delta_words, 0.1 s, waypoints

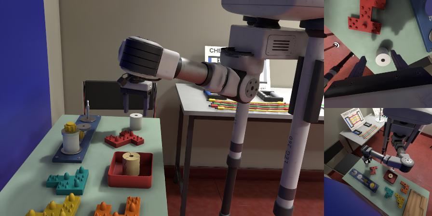R -80 393 1103, 0 100 0, -94 0 34, 70. Base. Camera 477, 2 32 95, 100 -5 0

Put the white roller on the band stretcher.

R left 1 away 26 cw 3 B500500500
